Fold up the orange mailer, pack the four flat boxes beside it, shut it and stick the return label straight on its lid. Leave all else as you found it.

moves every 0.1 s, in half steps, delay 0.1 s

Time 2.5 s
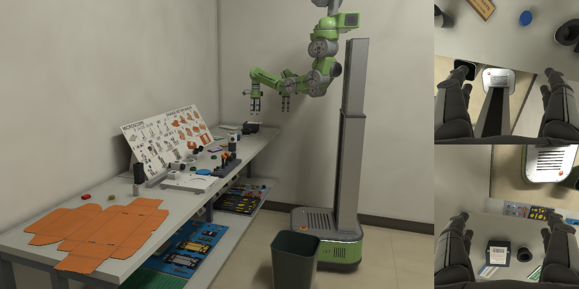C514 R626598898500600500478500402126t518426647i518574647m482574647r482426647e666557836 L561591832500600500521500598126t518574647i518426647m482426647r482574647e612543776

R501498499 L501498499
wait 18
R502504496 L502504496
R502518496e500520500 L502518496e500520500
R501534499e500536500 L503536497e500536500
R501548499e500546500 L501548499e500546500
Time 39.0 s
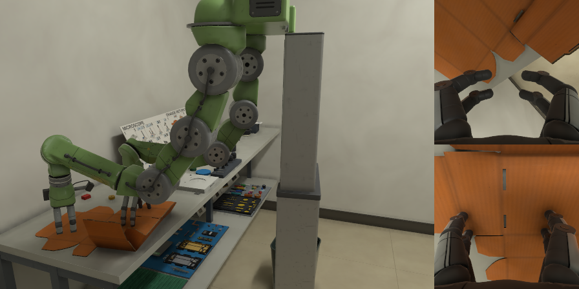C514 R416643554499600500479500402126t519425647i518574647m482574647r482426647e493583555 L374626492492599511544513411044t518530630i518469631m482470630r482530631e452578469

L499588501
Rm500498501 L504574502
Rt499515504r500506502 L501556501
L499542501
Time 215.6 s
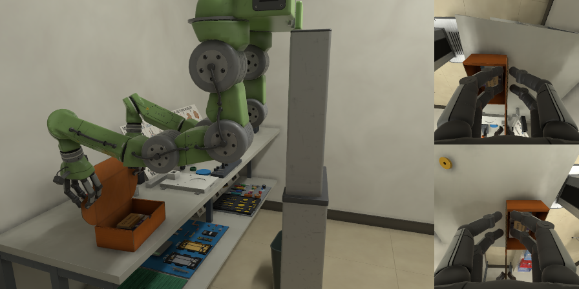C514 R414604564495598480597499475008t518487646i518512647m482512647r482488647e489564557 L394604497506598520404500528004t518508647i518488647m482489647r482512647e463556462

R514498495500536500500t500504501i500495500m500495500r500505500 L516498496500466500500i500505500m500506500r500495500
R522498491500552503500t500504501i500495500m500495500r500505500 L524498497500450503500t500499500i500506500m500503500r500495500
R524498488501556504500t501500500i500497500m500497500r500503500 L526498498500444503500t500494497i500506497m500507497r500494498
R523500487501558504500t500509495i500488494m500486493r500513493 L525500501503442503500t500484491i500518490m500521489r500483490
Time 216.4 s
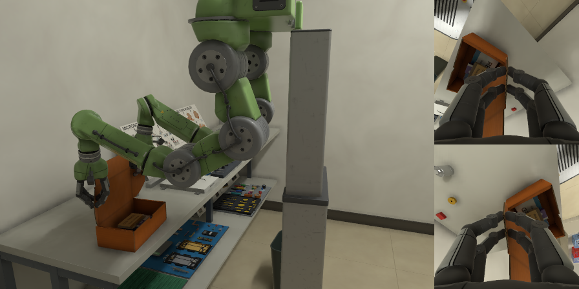C514 R420604560479597490558504418000t519491646i518504644m482507646r482494646e504575551 L401604496488597521408496461000t518506647i518494646m482493647r482505645e480566458

R519502477497558511500i500473482m500468479 L527504508507444507500
R518502475497558511500 L527504511508444509500
R515504475497558514500 L527506511511444509500
R515506475495556515500 L525506512512444510500
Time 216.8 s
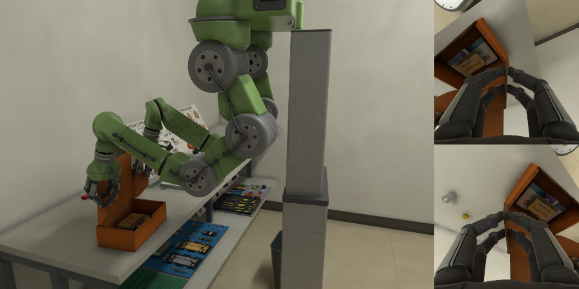C514 R424605556469595500518506402000t519491646i518504644m482507646r482494646e513580548 L406605498473595517432494427000t518506647i518493646m482493646r482506646e490571456

R514506474494556517500 L525508515515444510500
R512508475494558520500 L525508515517444512500
R511508473491556522500 L522510515518446513500
R513512479495542527500 L524514511518458519500
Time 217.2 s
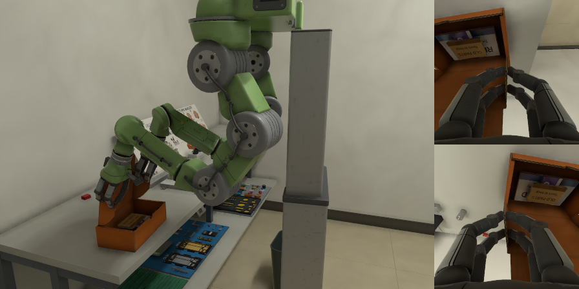C514 R426606552459591512475502403000t519491646i518504644m482506646r482494646e522584546 L411606500460591513467499406000t518506647i518493646m482493646r482506646e498575452

R522520485502522531500 L527520502516480529500
R527524488509506536500 L530526494513496534500
R529526490510500537500 L530528491511500539500
R527530491511498539500 L527530494511500539500
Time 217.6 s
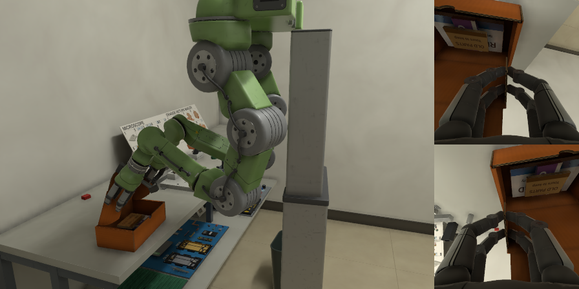C514 R431611549440577522462496408000t519491646i518504645m482506646r482494646e541584550 L416611500438576516481505402000t518506647i518493646m482493646r482506646e511578439

R524532494511498539500 L524532494510502537500
R521532494510498537500 L521534494512502536500
R519532494509498536500i500473483r500531480 L519534496512500536500
R514530495507498531500 L516532496510500531500
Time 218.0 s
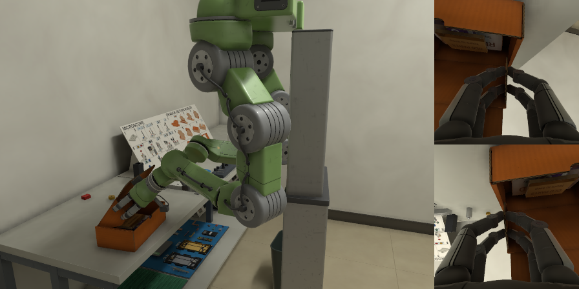C514 R434616548424559526463494407000t519491646i518504645m482506646r482494646e556581558 L420616499422559521479507403000t518506647i518493646m482493646r482506645e518577426

R510526496508500529500 L511528498508502529500
R507522496506500521500 L509524497506502521500
R504514496504500516500 L506516500505502514500
R503508497503500509500 L503510500503500509500
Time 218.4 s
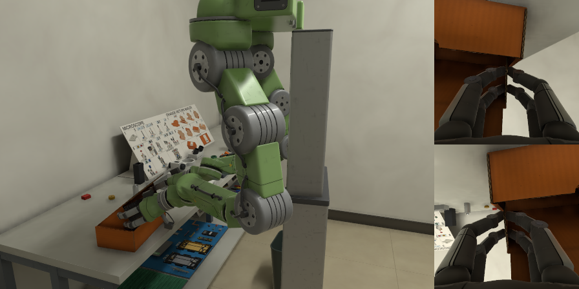C514 R436621547414542528465492407000t519491646i518504645m482506646r482494646e558580563 L422621499413542525477509403000t518506647i518493646m482493646r482506646e518577421

hold
hold
hold
L499500501496502501500t500487494i500517492m500518491r500484492
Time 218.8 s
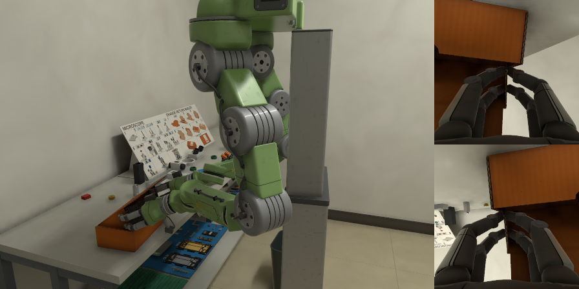C514 R437621547413541529465492407000t519491646i518504645m482506646r482494646e558580564 L422621498412540525477509403000t518506647i518493646m482493646r482506646e518577420

L499500501493504501500t500501500i500501500m500501500r500499500
L497500500493504501500i500499500m500499500r500501500
L499500499493504501500t500501500i500499500m500498500
Rt499523487i501474484 L511492495494502497500t500501499i500498499m500498499r500500499
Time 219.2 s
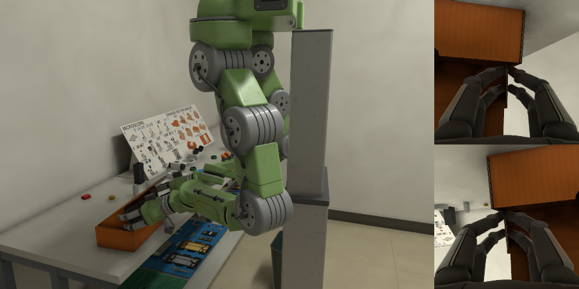C514 R437621547413541529465492407000t519491646i518504645m482506646r482494646e558580564 L422621498412541525474504404001t518509647i518491647m482492647r482509647e519577420

L527482491496500493500t500502499i500498499m500497499r500501499
R497500500500500500500 L537476490498500489500t500508499i500492500m500492500r500508499
L535478481495500486500t500512499i500489501m500489501r500512500
L512484448484492485500t500511499i500491501r500512500
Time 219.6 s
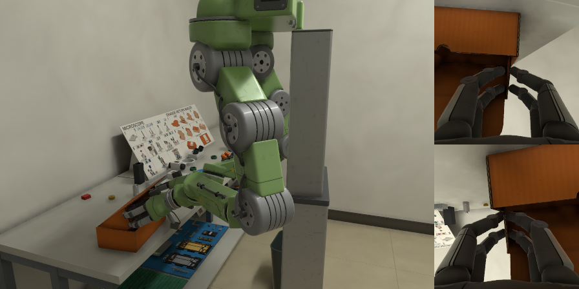C514 R436621547413541528466492406000t518491646i518504645m482506646r482494646e558580564 L429617495416548524474503403015t518516646i518485646m482485646r482516646e518573414

L484490413469482482500t500505500m500495500r500505500
L466484408463478469500t500500501
L459470426463482455500t500502501i500495500m500495500r500502501
L464448462471492442500t500508500i500490500m500489500r500508501
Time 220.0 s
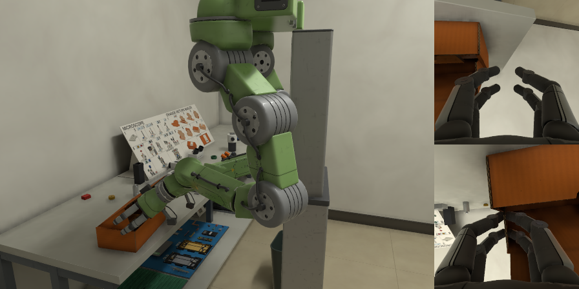C514 R436621547413541528466492406000t518491646i518504645m482506646r482494646e558580563 L423613476430572498485483403028t518523647i518478647m482478647r482522646e526573426

L479434495480502434500t500514500i500485500m500485500r500514501
Rt500523486m500468478 L491430522484508430500t500517500i500482500m500482500r500517500
L499432540490508430500t500517500i500481500m500482500r500519500
L516448567501502442500t500518500i500481500m500481500r500519500
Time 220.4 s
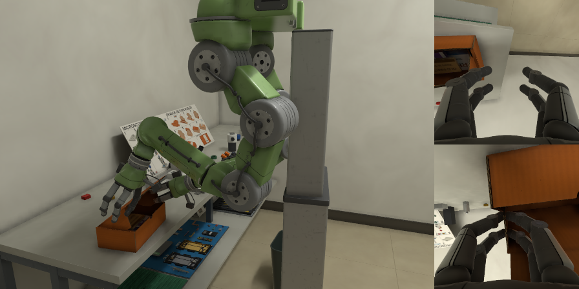C514 R436621547413541528466492406000t518492645i518504645m482506646r482494646e558580564 L423599482471595493471484406069t518543647i518458647m482458647r482542647e505571447

L535470593510498458500i500486500m500486500r500514500
Re501500501 L546488602514498468500r500508499e455460531
Rt500518490i500479488m500476485r500528484e499502501 L549496602514498471500i500480499e467464529
R500498494503496500500t500507497i500491496m500494497r500516494 L545502592509496478500i500464501e472474529
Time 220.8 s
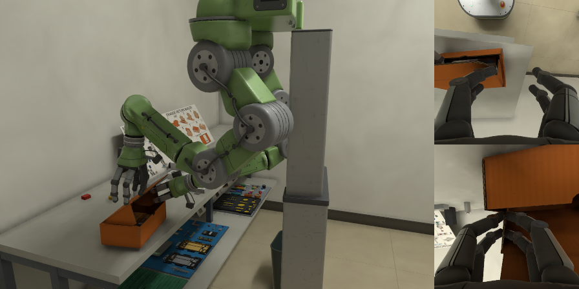C514 R436621547413541529465491407000t518491645i518504645m482502644r482489647e558580563 L432597500492600499470497405075t518552647i518462647m482448647r482552647e493562455

R501500499504496499500t500499500i500501500m500504502r500503499e501496501 L536508573502496487500i500481499e481484523
R500500503504496499500m500504501r500502499e504500499 L530508562500498492500i500495499
R501496499506496497500t500499499i500502500m500504501r500501499 L532510555500500492500
R514486495504496496500t500499499i500502500m500503500r500500499 L521506535500500494500
